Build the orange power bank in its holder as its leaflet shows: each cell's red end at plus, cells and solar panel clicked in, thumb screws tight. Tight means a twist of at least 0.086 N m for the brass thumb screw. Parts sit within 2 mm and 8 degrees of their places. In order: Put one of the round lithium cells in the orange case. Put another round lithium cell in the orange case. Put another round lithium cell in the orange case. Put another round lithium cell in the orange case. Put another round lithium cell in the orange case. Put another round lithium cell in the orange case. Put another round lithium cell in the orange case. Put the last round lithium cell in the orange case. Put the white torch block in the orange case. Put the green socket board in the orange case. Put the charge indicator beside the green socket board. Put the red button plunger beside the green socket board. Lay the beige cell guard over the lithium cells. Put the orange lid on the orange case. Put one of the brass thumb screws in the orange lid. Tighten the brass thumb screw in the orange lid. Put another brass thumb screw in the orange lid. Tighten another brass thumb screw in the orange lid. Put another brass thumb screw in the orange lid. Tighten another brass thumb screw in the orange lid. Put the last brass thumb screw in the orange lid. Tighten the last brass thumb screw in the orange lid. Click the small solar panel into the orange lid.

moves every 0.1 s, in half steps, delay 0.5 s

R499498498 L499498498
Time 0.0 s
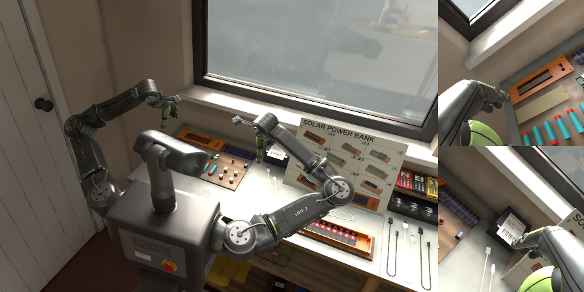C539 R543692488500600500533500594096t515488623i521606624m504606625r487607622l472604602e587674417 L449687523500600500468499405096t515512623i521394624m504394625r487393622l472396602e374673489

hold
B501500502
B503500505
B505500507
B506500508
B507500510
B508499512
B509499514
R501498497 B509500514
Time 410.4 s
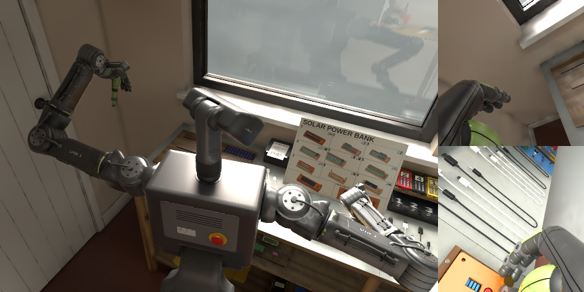C539 R635740417501600498581498441007t513535624i523556625m507559625r490543556l478542551e622668365 L406655518500600499477499403096t515512623i521394624m504394625r487393622l472396602e368654448

hold
Rt500505498i499497499m500491496
R496502499500498500500t500502499i500499499m500496498
R493504493500500497500t500499500i500501500m500501500
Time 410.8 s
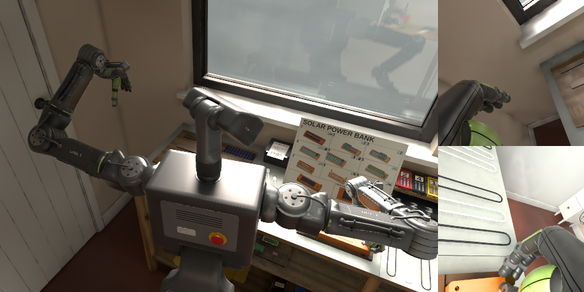C539 R635740417502600497551496414006t516539623i523556625m506562626r490543556l478542551e624665372 L406655518500600499477499403096t515512623i521394624m504394625r487393622l472396602e368654448

R494502492t500498500i500503500m500503500
R494500494499494501500t500496500i500505500m500505500
R496500496499458501500t500496500e494500472
R499500496501416501500i500503500m500502500
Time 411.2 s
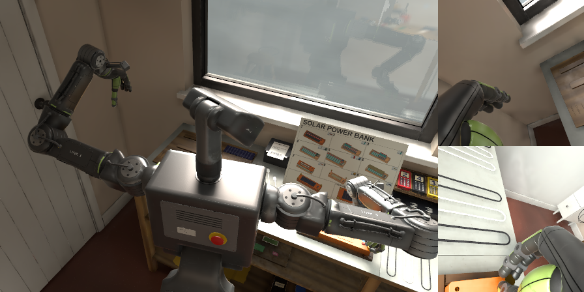C539 R635740417501600497551496414006t517538624i523556625m506562626r490543556l478542551e624665372 L406655518500600499477499403096t515512623i521394624m504394625r487393622l472396602e368654448

R499500496501394501500t500497500r500499501l500500501
R499498496500386500500t499497500i500502500m500498499r500498504l500498504
R500498497500386500500r500499503l500499503
R500498497501386499500r500499507l501498505
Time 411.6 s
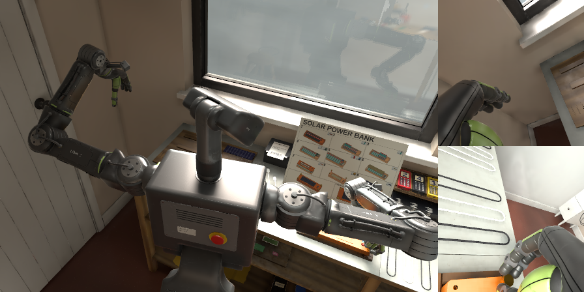C539 R634741416502600497562496421014t517534624i523561625m506567626r490543556l478542551e624665369 L406655519500600499477499403096t515512623i521394624m504394625r487393622l472396602e368654448

R500498500501390499500t499499501i500501501r500499505l500500503
R500498500501394499500m501499500r500499505l500500503
R503498500501402499500l500500502
R503498500501414501500t499499500r500500502
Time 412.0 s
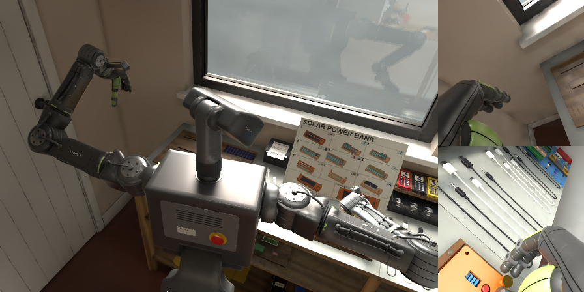C539 R635741415502600499600498491018t516531624i523563625m506566626r490541559l478540554e614663349 L406655518500600499477499403096t515512623i521394624m504394625r487393622l472396602e368654448

R503500500501424501500e510430530
R503500500501432501500l501500501
R503498503503444500500
R503500503501452501500
